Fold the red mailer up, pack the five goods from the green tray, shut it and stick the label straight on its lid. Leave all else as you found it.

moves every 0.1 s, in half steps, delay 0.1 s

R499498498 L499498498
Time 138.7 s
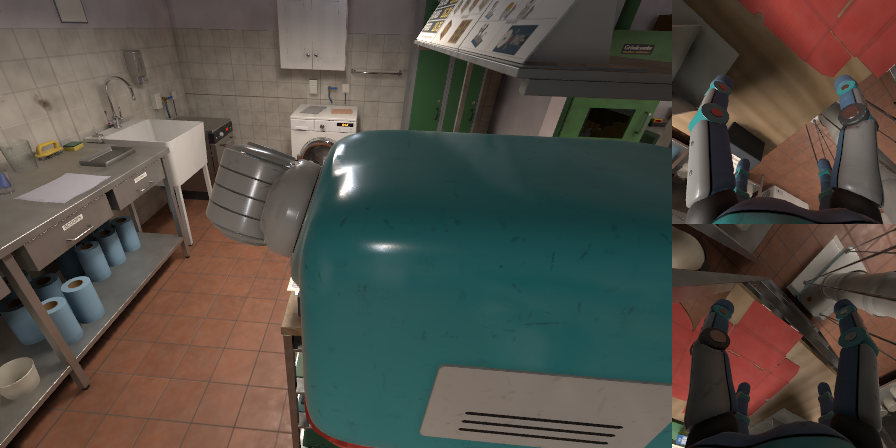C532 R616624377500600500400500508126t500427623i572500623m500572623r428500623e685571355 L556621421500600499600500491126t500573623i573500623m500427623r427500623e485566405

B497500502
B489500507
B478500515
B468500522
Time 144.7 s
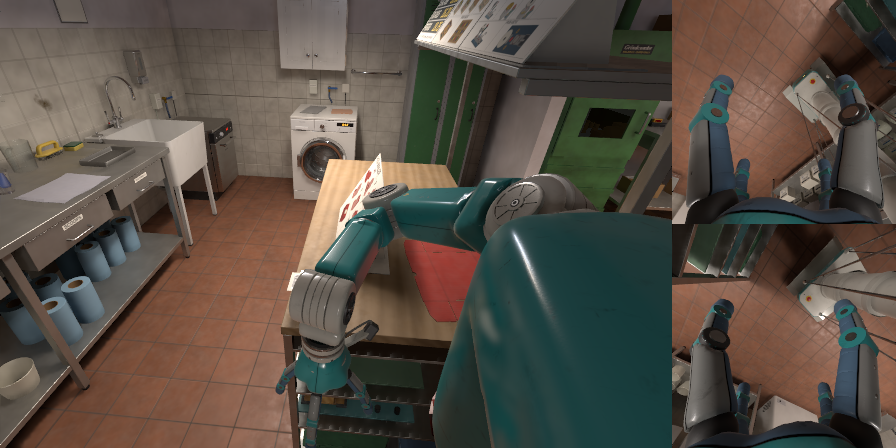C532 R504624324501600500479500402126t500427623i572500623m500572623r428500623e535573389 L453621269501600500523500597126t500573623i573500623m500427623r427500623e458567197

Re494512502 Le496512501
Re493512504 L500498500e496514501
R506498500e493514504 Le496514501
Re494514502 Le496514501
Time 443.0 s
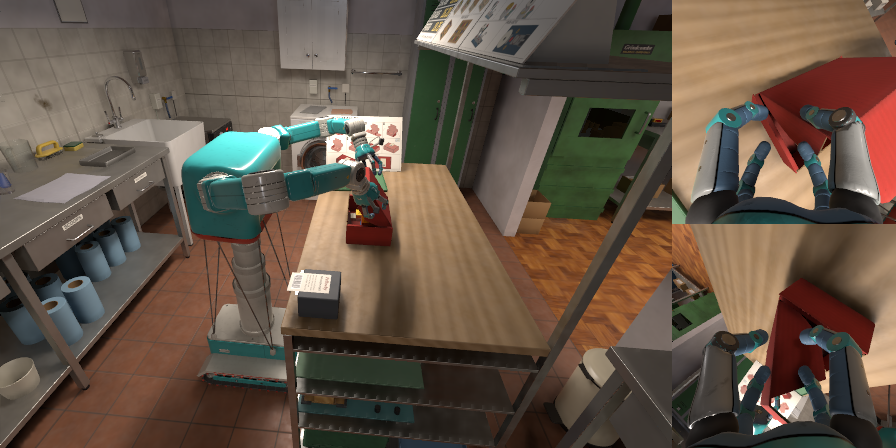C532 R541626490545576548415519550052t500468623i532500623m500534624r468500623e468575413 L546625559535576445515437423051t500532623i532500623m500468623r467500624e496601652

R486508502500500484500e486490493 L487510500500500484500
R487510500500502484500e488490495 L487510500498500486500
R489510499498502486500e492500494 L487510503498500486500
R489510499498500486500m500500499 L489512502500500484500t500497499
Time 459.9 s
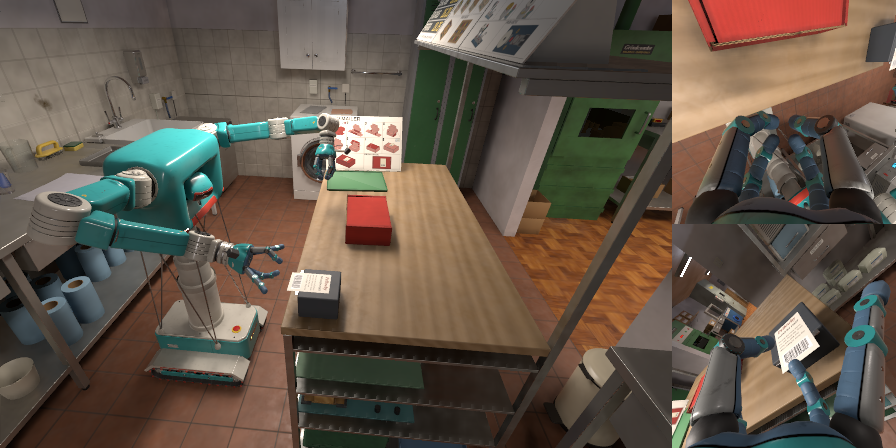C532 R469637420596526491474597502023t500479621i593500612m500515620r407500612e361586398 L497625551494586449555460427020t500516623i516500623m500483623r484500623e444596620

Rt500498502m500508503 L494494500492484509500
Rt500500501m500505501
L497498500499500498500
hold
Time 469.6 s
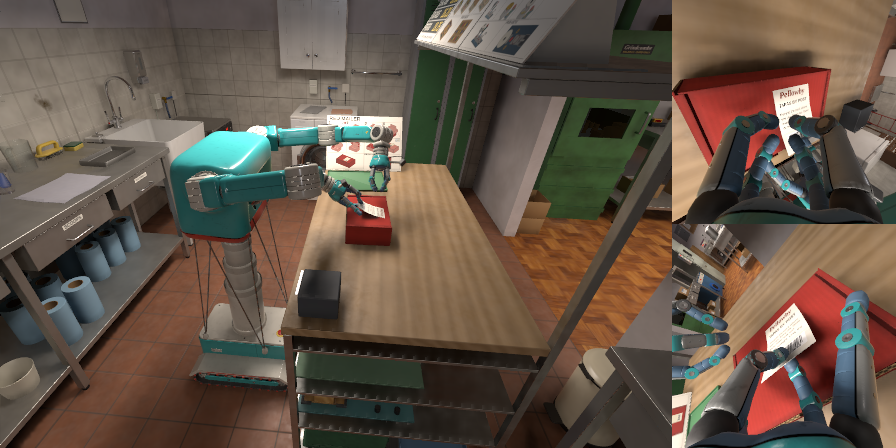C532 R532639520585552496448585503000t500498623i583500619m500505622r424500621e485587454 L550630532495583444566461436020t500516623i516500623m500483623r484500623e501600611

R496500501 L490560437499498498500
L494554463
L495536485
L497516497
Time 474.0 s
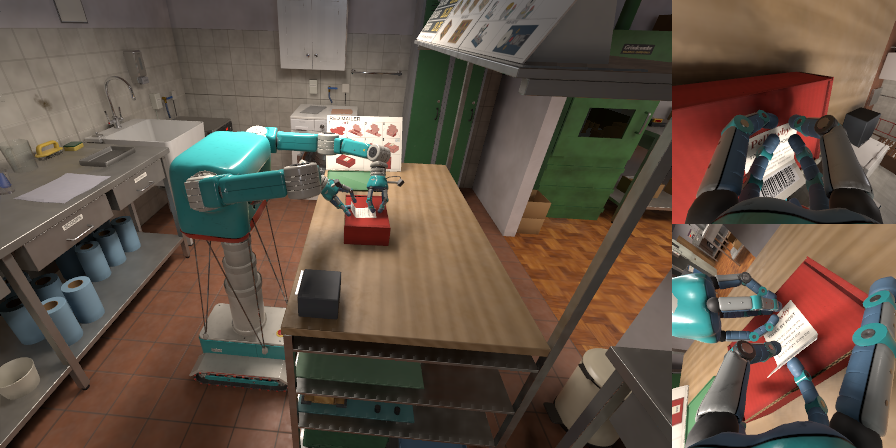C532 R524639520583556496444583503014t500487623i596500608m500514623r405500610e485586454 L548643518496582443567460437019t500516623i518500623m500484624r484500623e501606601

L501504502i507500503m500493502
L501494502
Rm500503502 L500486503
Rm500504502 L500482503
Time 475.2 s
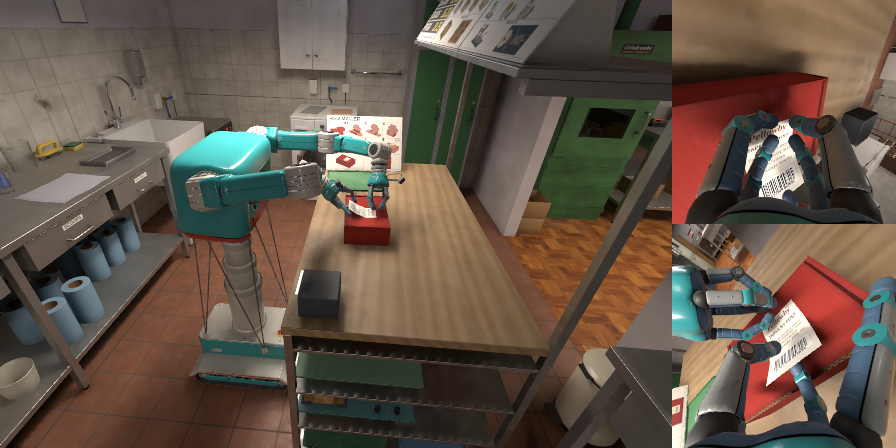C532 R525639521583556496444583503014t500487623i596500608m500514624r405500610e485586454 L548640518496583444567460437021t500516623i517500623m500482623r484500623e501605600

Rt500504501m500494500r499500499
hold
Rt500505500m500494500
Rt500506499m500494499
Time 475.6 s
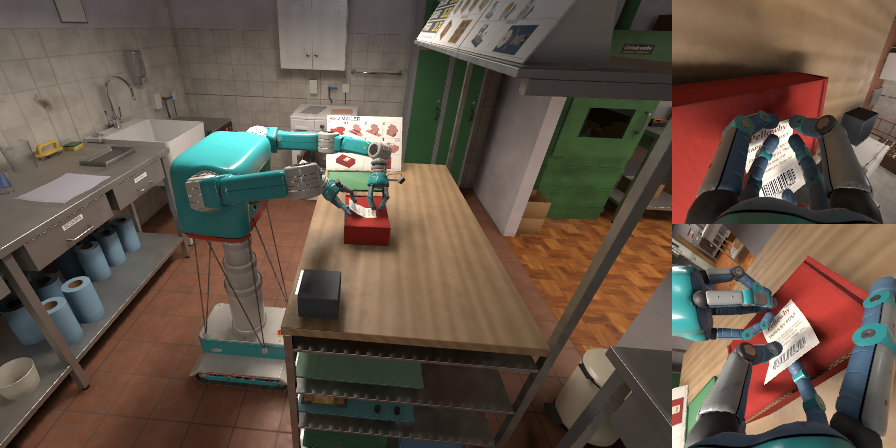C532 R525639521583556496444583503008t500489624i596500608m500511624r405500610e485586454 L548640518496583444567460437020t500516623i517500623m500483623r484500623e501605600

Rt500506499m500494499r498500498
Rt500505500
Rt500502499m500495498
Rt500505496i497500503m500491494r500500499
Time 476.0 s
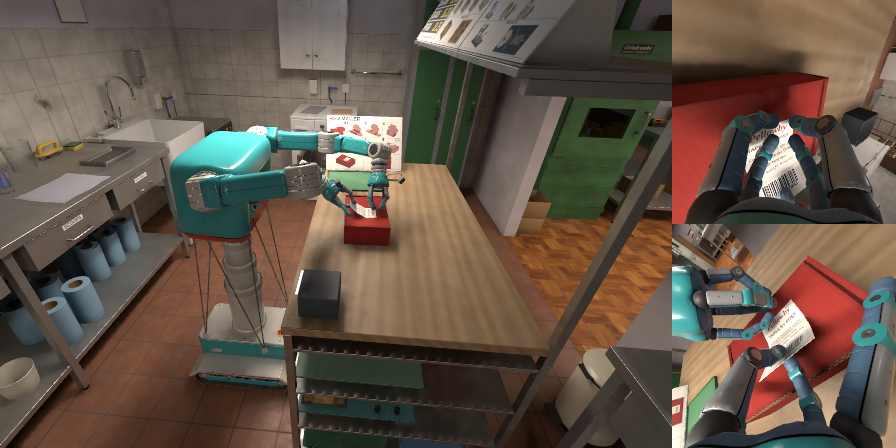C532 R525639521583556496444583503000t500494624i596500608m500506624r406500610e485586454 L548640518496583444567460437020t500516623i517500623m500483623r484500623e501605600

Rt500508494i495500504m500486491r503500502
Ri495500504r505500504
Rt500508495i495500504r505500504
Ri495500504r503500502
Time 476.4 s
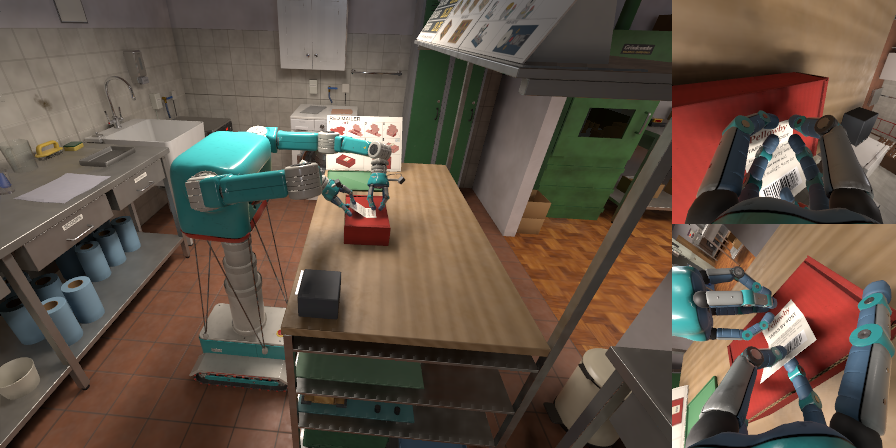C532 R525640521583556496444583503000t500495622i592500612m500505623r411500614e485586454 L548641518496583444567460437020t500516623i517500623m500483623r484500623e501605600

Ri495500504r502500501
R494496500i494500504
Ri495500504r503500502
Rr505500503
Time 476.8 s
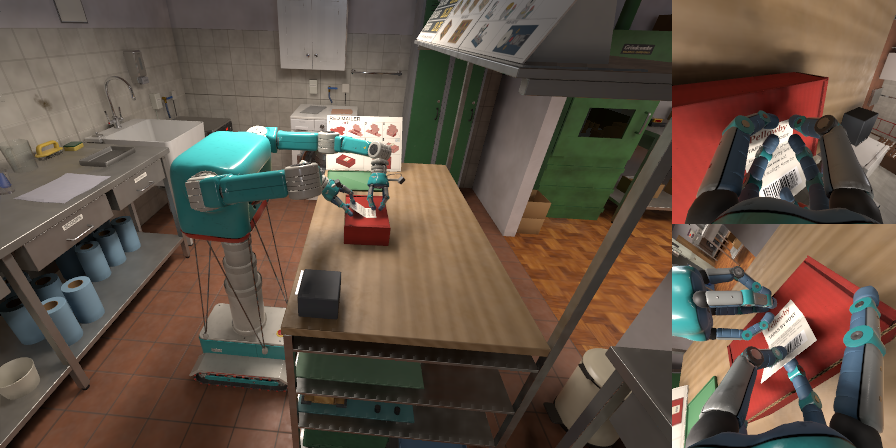C532 R525640520583556496444583503000t500495622i587500616m500505623r415500617e485586454 L548641518496583444567460437020t500516623i517500623m500483623r484500623e501605600

R496494501i496500502
Ri498500501r503500501
R496496501
Ri497500501r502500501
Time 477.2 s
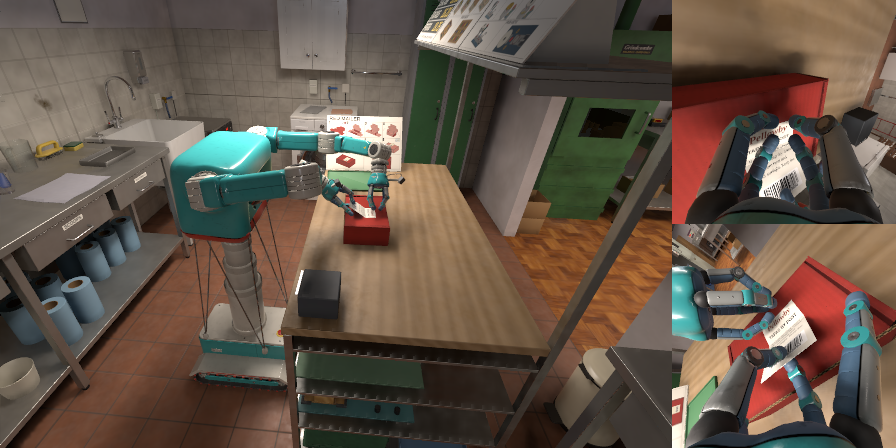C532 R525639520583556496444583503000t500495622i582500619m500505623r419500620e485586454 L548641518496583444567460437020t500516623i517500623m500483623r484500623e501605600

R498490501499500496500r504500502 L498486504
R501484502499500490500 L498474507
R504480502501500489500i496500502 L498468510
R504480502499498490500 L498470510
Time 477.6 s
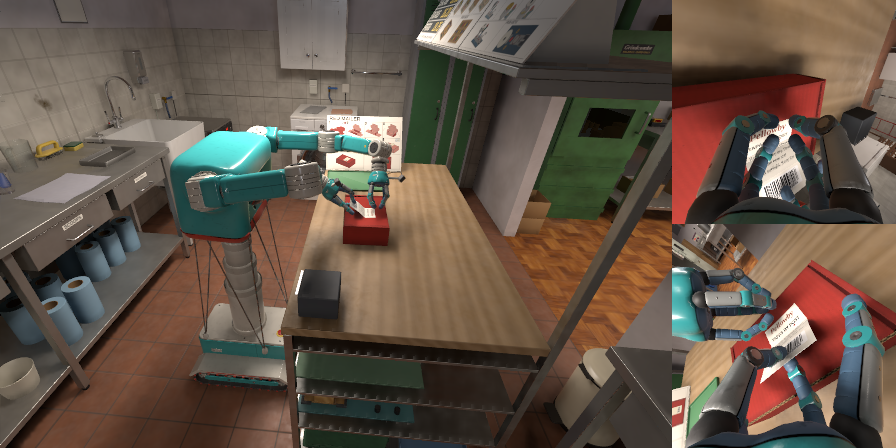C532 R525638521585553496447585503000t500495622i579500620m500505623r422500621e485586455 L549638519496583444567460437020t500516623i517500623m500483623r484500623e501603601

R503486500499500493500 L498480504
hold
hold
hold
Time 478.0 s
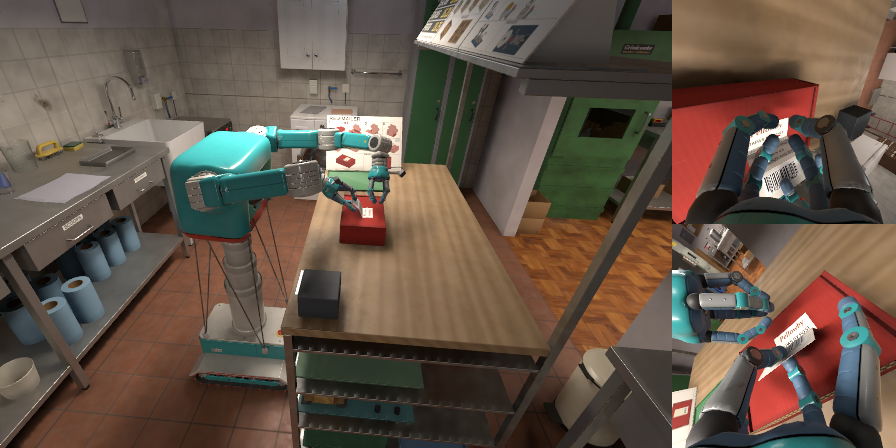C532 R526636521587549496451587503000t500495622i576500622m500505623r424500622e485585455 L549634520496583444567460437020t500516623i517500623m500483623r484500623e501601602

hold
R487504500500500503500
R480510501499502508500 L492502499
R480514501500502513500 L467522492
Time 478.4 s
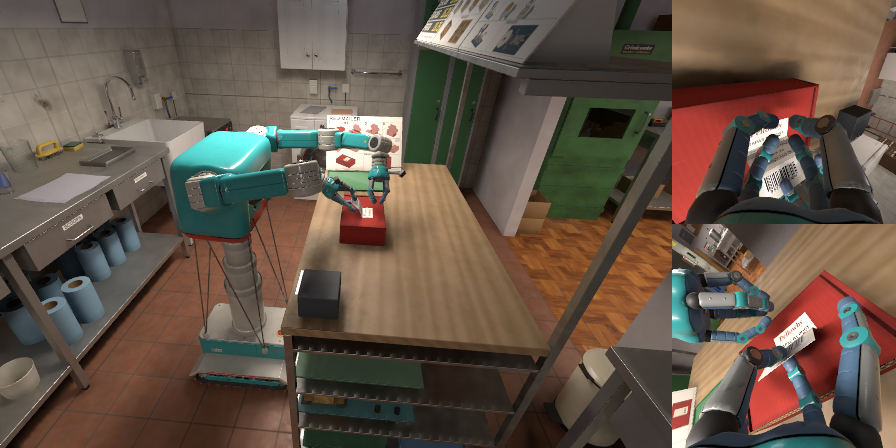C532 R525636521587550496450587502000t500495622i576500622m500504622r424500622e485585455 L549634520496583444567460437020t500516623i517500623m500483623r484500623e501601602

R484514500502502511500 L446544486
R489508499 L455544488
L479532494
R499498498498500501500 L493514498
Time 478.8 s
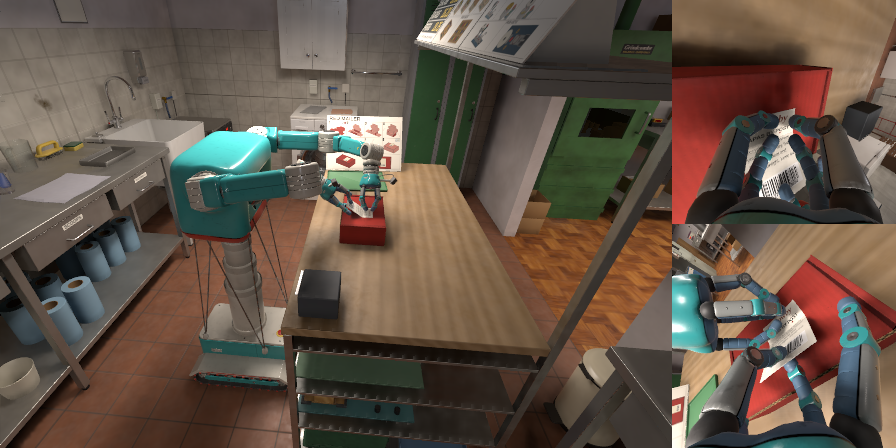C532 R522639521583556495444583504000t500495622i576500622m500504622r424500622e486587456 L540642518496583444567460437020t500516623i517500623m500483623r484500623e501606607

hold
R499496498 Li503500501
Lm500497501
Li504500502m500496501
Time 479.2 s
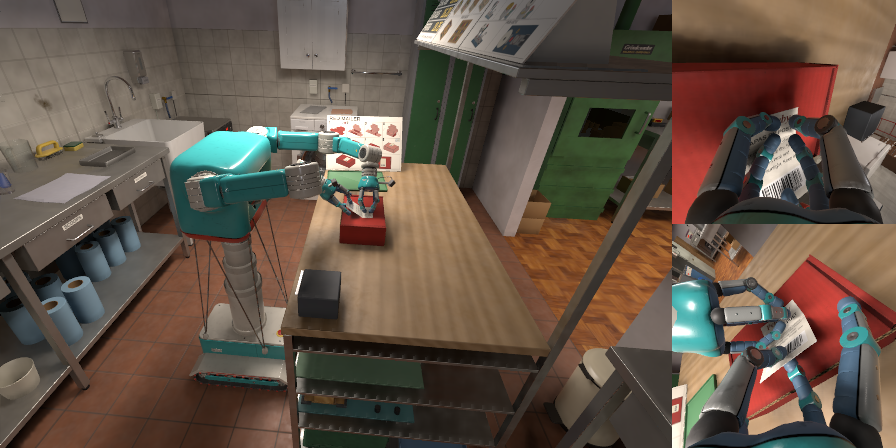C532 R522640521582556495444583503000t500495622i576500622m500504622r424500622e485586456 L540644517497583444567460437017t500516623i514500622m500486622r484500623e501607607

hold
R500498500 Li505500502m500495502
Li506500503
hold
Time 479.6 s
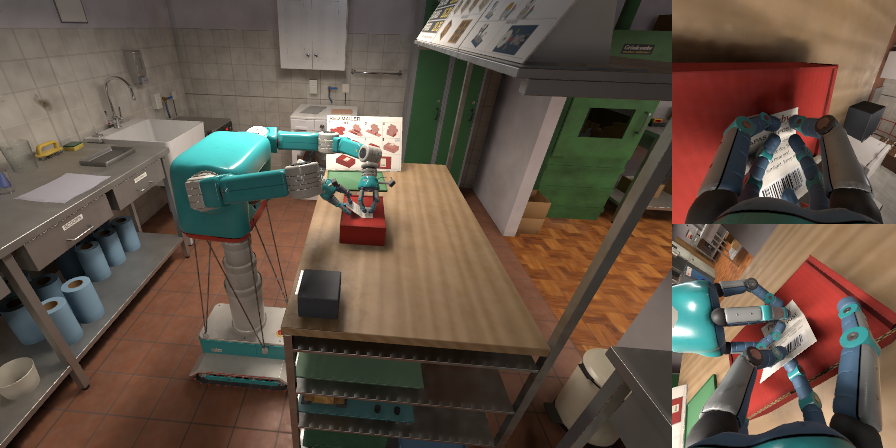C532 R522639521583556495444583503000t500495622i576500622m500504622r424500622e485586456 L540644517497583444567460437018t500516623i514500622m500485622r484500623e501607607

Li507500503m500494503
hold
Li508500503
Rt500504498m500494497 Lm500493503
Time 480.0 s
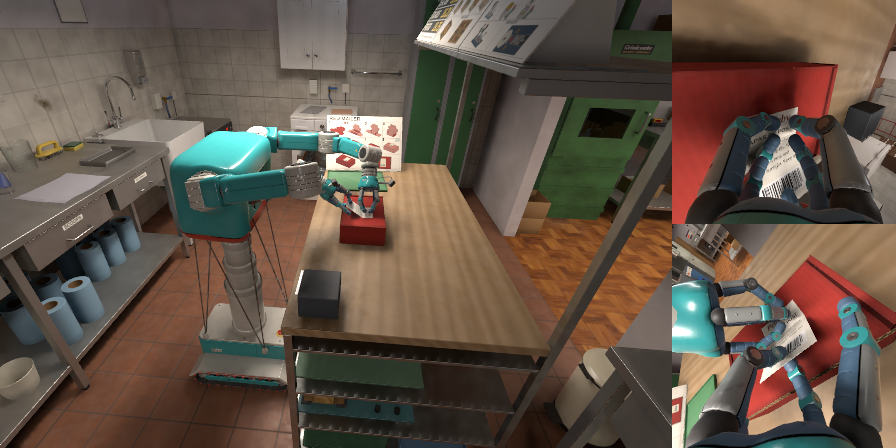C532 R522639521583556495444583503000t500495622i576500622m500504622r424500622e485586456 L540644517497583444567460437018t500516623i515500622m500485622r484500623e501607607

Rt500499500m500499500
Rt500498500m500502500 Li509500504
Rt500497500m500503500 Lm500493503
Rt500497500m500504500 Lm500492503
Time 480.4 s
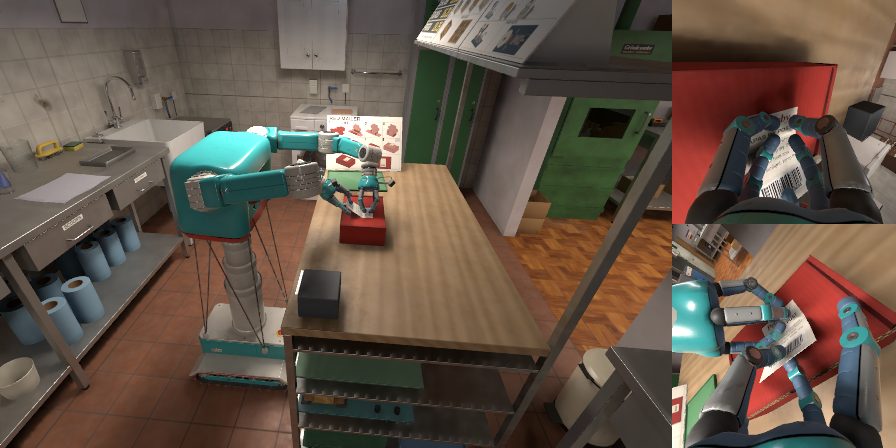C532 R522639521583556495444583503000t500494623i576500622m500505623r424500622e485586456 L540644517497583444567460437018t500516623i515500622m500485623r484500623e501607607

Rt500494500i506500497m500508500r494500497 Li510500504
Ri512500493m500509500r488500493
Rt500496501i516500490m500509501 Lm500492503
Rm500507501r489500493 Li510500503
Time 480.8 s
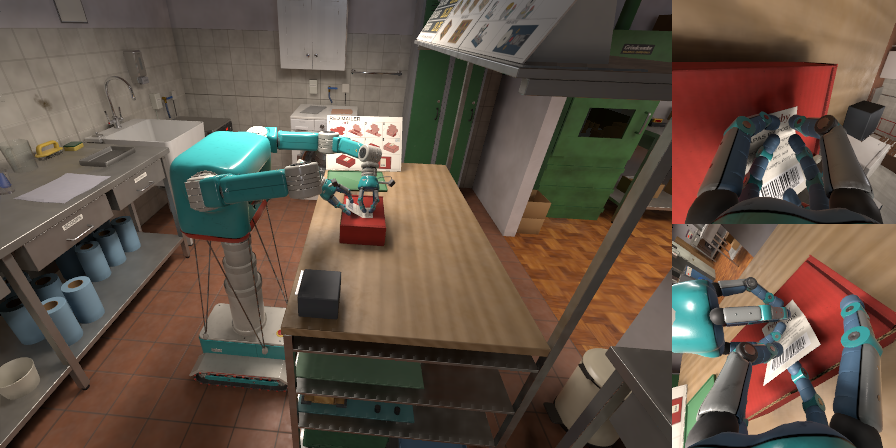C532 R522640521583556495444583503009t500488622i580500620m500511622r419500619e486587456 L539643517497583444567460437019t500516623i515500623m500484623r484500623e501607607

Rt500498501i510500493r490500493 Li511500503
Rt500499500i506500495r492500494 Lm500491503
hold
Ri501500499m500499500 Li511500504
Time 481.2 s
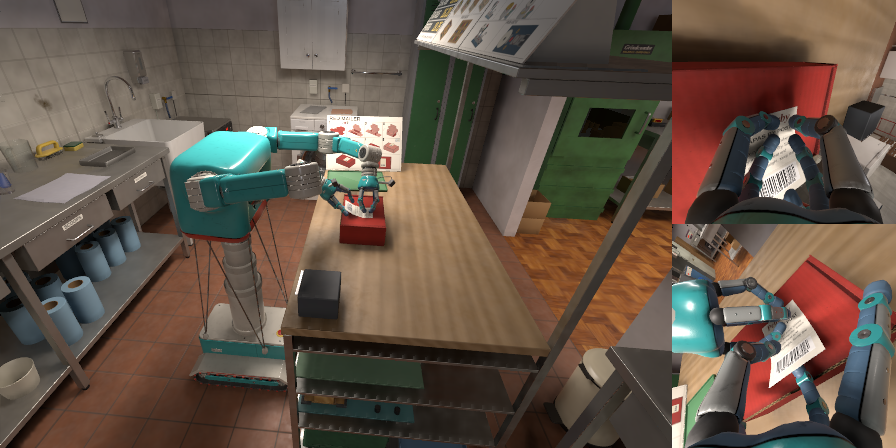C532 R522640521583556495444583503018t500486623i595500610m500518623r406500611e486587456 L539643517497583444567460437019t500516623i516500623m500484623r484500623e501607607

Ri502500498
Ri502500498m500498500r499500499 Li511500504
R497498500i503500497m500498500 Lm500491503
R490498501m500497500
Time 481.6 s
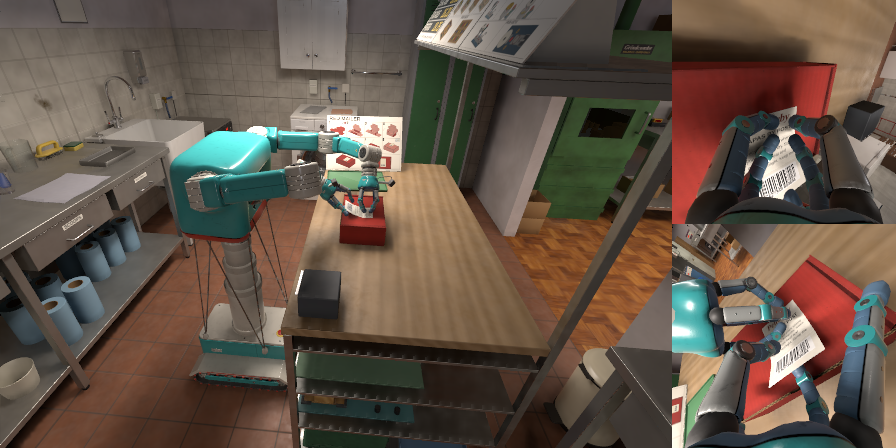C532 R522640521583556495444583503018t500486623i593500611m500517623r404500609e486586456 L539643517497583444567460437019t500516623i516500623m500484623r484500623e501607607

R484498500 Li511500504
R479496500m500496499
R474496501
R473494502m500495497
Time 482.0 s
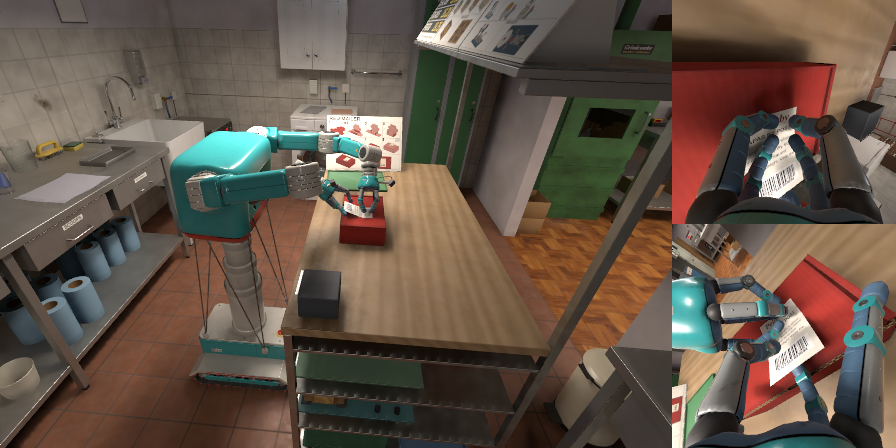C532 R520640521583556495444583503018t500486623i593500612m500517625r404500609e486587456 L539643517496582444567460437021t500516623i517500623m500482623r484500623e501607607

R471492504m500495497
R467490505m500495496
R470490505m500495496 Lm500494502
Lm500496502
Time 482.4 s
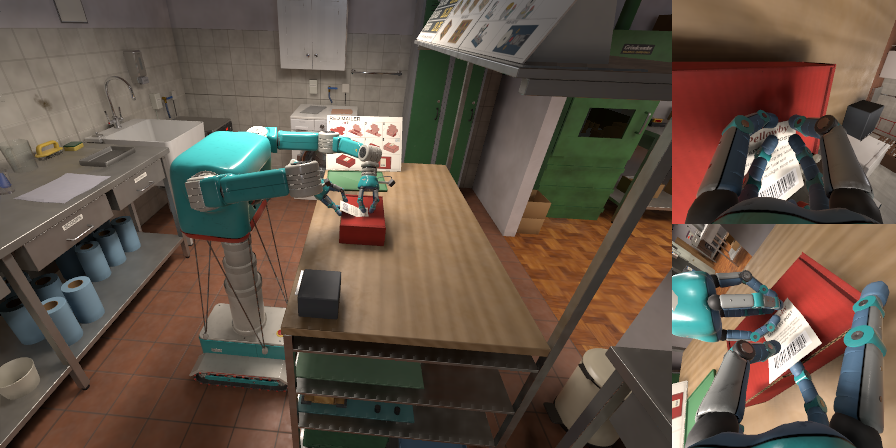C532 R515639521583556495444583503016t500486623i593500612m500515624r404500608e486586457 L539643517496582444567460437022t500516623i518500624m500481624r484500623e501607607

R496496501500500500500m500497498 L503510503
Li508500503
hold
Li508500502m500495502
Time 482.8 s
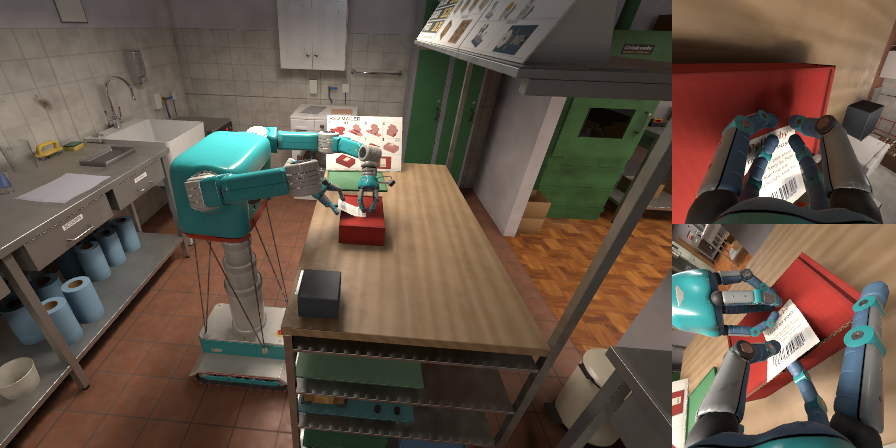C532 R513639521583556495444583503013t500486623i593500612m500513622r404500608e486586458 L539643517496582444567460437020t500516623i518500624m500483623r484500623e501607607

Rt500502500m500501500 Lm500495502
Rt500505500m500502501
hold
Rt500505500m500502501
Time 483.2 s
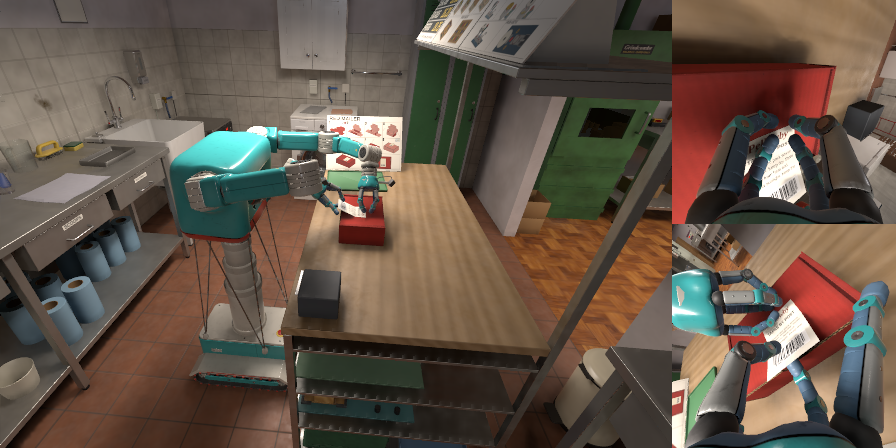C532 R513638521583556495444583503012t500488623i593500612m500513622r404500608e486586458 L539643517496582444567460437020t500516623i517500623m500483623r484500623e501607607

Rt500505500 Lm500496502
Rt500505500
Rt500505500
Rt500502498i503500497m500495498r501500501
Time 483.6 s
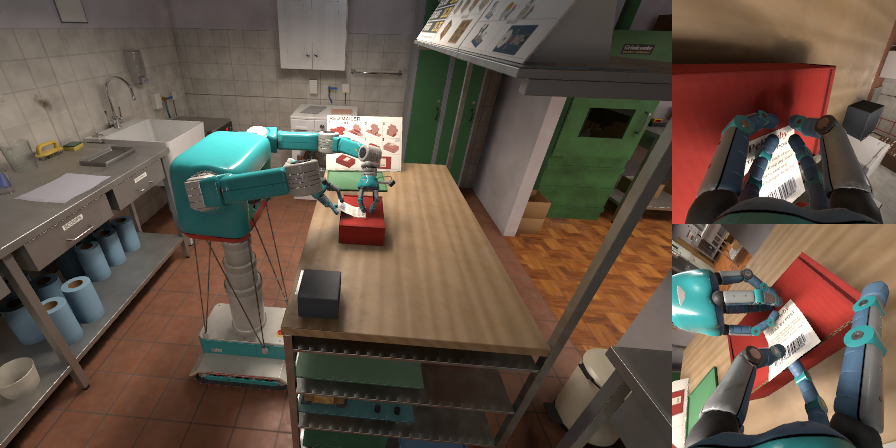C532 R513638521583556495444583503008t500494623i593500612m500515623r404500608e486586458 L539643517496582443567460437020t500516623i517500623m500483623r484500623e501607607

Rt500503497i501500499m500491496r504500503 Li507500503
Rt500502497i498500501r505500504
Rt500503498i497500502m500492496r505500504
Ri497500502r505500504
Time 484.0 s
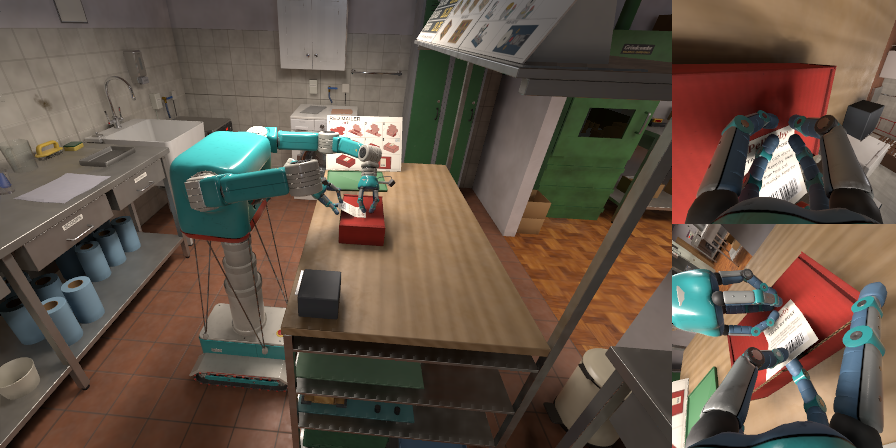C532 R513639521583556495444583503000t500498621i591500613m500511622r407500611e486586458 L539643517496582443567460437020t500516623i517500623m500483623r484500623e501607607

Ri499500501m500495498r505500504
Rr506500504
Rr506500504
Ri501500499m500496498
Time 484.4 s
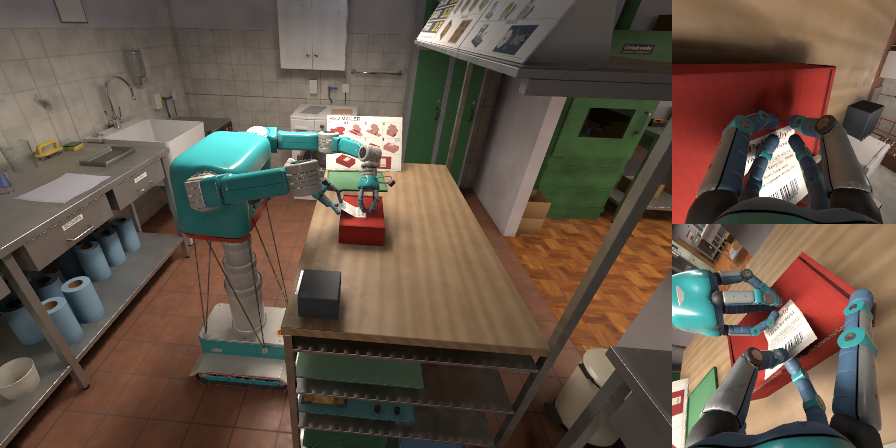C532 R513639521583556495444583503000t500498621i586500617m500509621r412500615e486586458 L539643517496582443567460437020t500516623i517500623m500483623r484500623e501607607

Rr505500503 Lm500495501
Rt500503499
Ri498500501 L502490506i507500502
Ri497500502r502500501 L508468512
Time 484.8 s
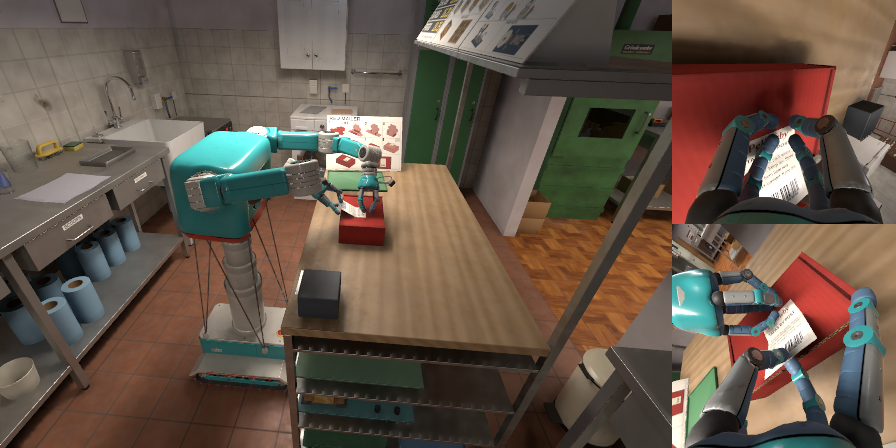C532 R513638521583556495444583503000t500498621i586500616m500509621r418500619e486586458 L539643517497582444567460437020t500516623i517500623m500483623r484500623e501607607

R501484502501500492500i496500502r502500501 L515454521i504500501m500499501
R505468503498502483500 L519456531500502500500i496500499m500503499
R512464505499502480500i498500501m500495497 L521462537i494500498m500504499
R518464503499502480500i497500501 L526462539500502500500
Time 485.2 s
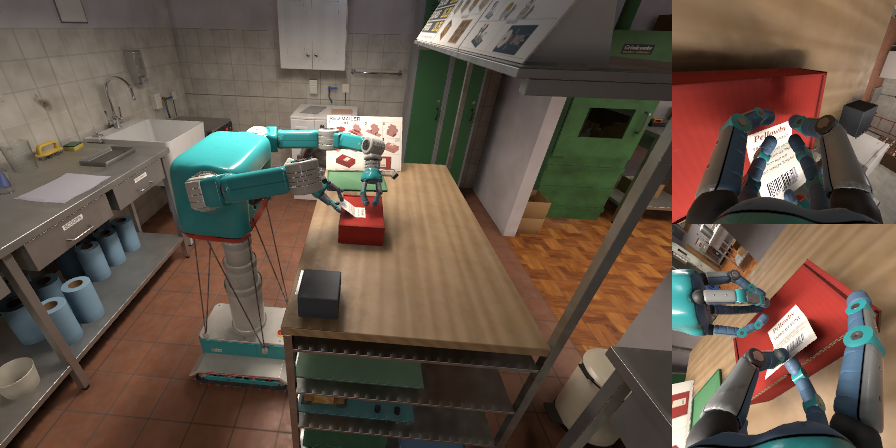C532 R514635522586551494449586503000t500498621i582500619m500509622r420500620e485584459 L543636522496583444566460437023t500516623i522500625m500480624r484500623e501603609

R526470499500502484500t500503498m500495498 L524464537
R533474498500500487500m500496498 L523466536
R534478497499500490500i499500501 L517476525500502500500
R533480495498500491500
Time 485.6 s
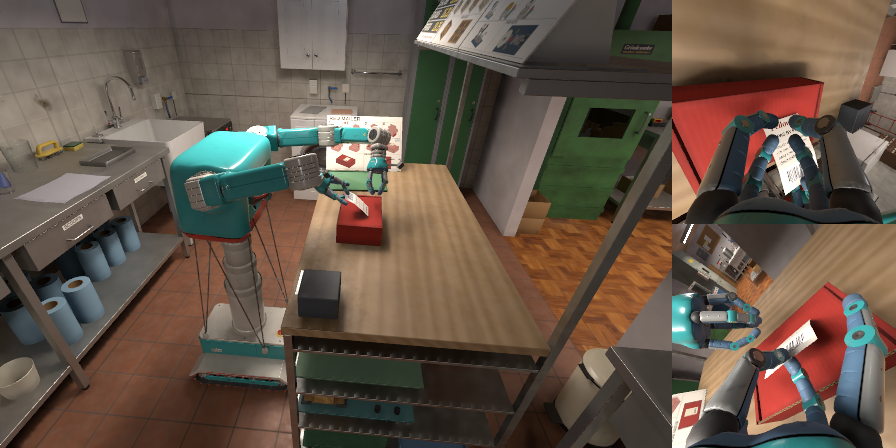C532 R521629522591540493460592503000t500498621i579500620m500509621r420500620e485581459 L549629530495583444566460436020t500516623i517500623m500483623r484500623e501599610

R521486497
R507492499500500497500
R498496501
hold
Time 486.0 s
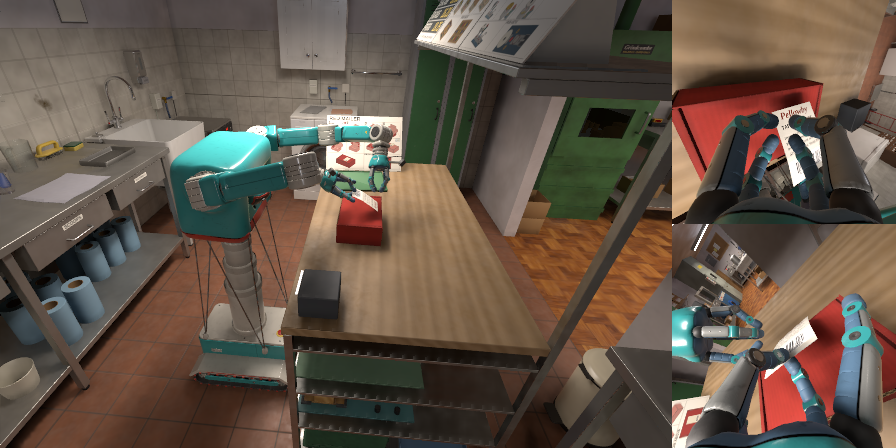C532 R526626521593536493464593502000t500498621i579500620m500509621r420500620e484580458 L549628531495583444565460435020t500516623i517500623m500483623r484500623e501599610

hold
hold
hold
R496498501
hold
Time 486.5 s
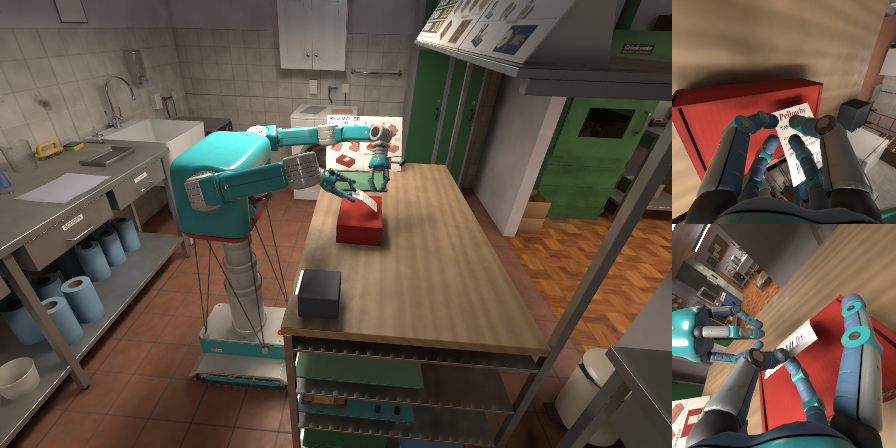C532 R526626521593536493464593503000t500498621i579500620m500509621r420500620e484581458 L549628531495583444565460435020t500516623i517500623m500483623r484500623e501599610

hold
R498508501 Lt500503500i502500500m500498500r497500500
R498518501500502503500 L496498498t500511500i510500500m500490500r489500500
R500520500500504503500 L490506488t500515500i514500500m500486500r485500500
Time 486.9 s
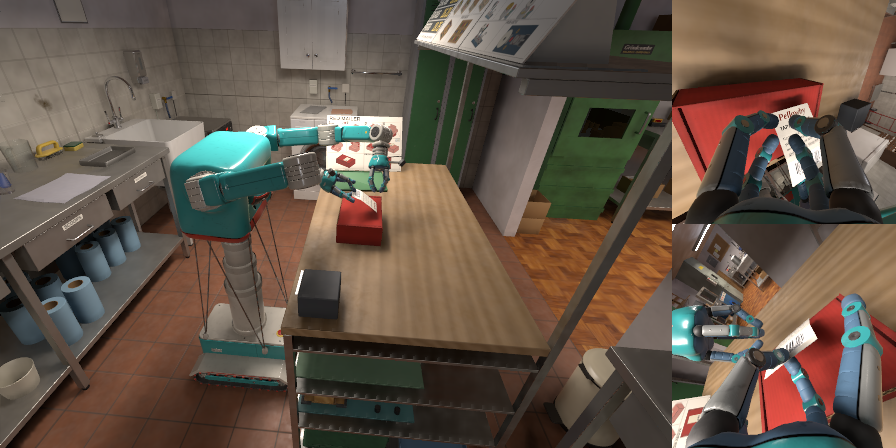C532 R525627521593536493464593503000t500498621i579500620m500509621r420500620e485581459 L549628531495583444565460435021t500517623i517500623m500483623r483500623e501599610

R498518501500504503500 L483512477500502497500
R496518501501504507500 L478516471m500492500
R493518501503502513500 L476516473500502497500
R490516501503500516500 L478516471
